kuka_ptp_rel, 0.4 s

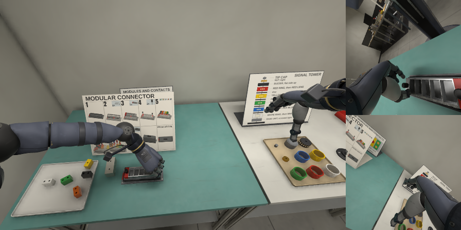R joints 19 123 -17 132 93 -43 41, 408 -364 337, 0 0 -100, 100 0 0, 96, tips 15 -12 123, 21 106 124, 4 106 125, -13 107 122, -28 104 102. L joints 83 29 -115 90 -50 50 63, 439 35 55, 18 -27 -95, 84 54 0, 20, tips 15 -22 125, 16 -71 125, 6 -43 75, -10 -40 66, -21 -39 60. Torso joints 737. Base. Head -6 43. Camera 133 -8 654, 73 -7 -68, -10 -99 0

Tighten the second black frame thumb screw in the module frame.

R: PTP_REL {A1 -0.09, A2 -0.05, A3 -0.01, A4 -0.07, A5 -0.05, A6 0.03, A7 -0.02}
L: PTP_REL {A1 8.50, A2 2.86, A3 -16.09, A4 15.56, A5 -12.80, A6 -36.97, A7 28.38}
L: GRIP(13.2)
L: SET_thumb({thumb_x -0.8, thumb_y -0.5, thumb_z 0.1})
L: SET_index({index_x -0.4, index_y 3.2, index_z 0.1})
L: SET_middle({middle_x -0.3, middle_y -1.1, middle_z -0.6})
L: SET_ring({ring_x 0.0, ring_y -0.6, ring_z -0.2})
L: SET_little({little_x 0.2, little_y 0.0, little_z -0.2})
